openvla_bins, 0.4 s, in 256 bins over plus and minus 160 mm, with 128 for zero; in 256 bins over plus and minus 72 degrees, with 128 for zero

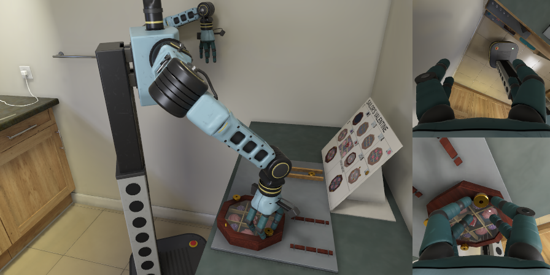R 162 253 825, -2 87 50, -73 33 -60, 32, tips 18 -24 131, 19 24 131, -19 23 131, -19 -24 131. L 7 -397 1448, 4 89 45, 25 42 -87, 106, tips 19 61 131, 19 -61 131, -19 -61 131, -19 61 131. Base. Camera 662, -4 -90 -44

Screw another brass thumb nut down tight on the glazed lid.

126 133 117 125 53 91 73 128 128 128 128 128 128 128 128 128 128 128 128 128 128 128 128 128 128 242 128 128 128 128 128 128 128 128 128 128 128 128 128 128 128
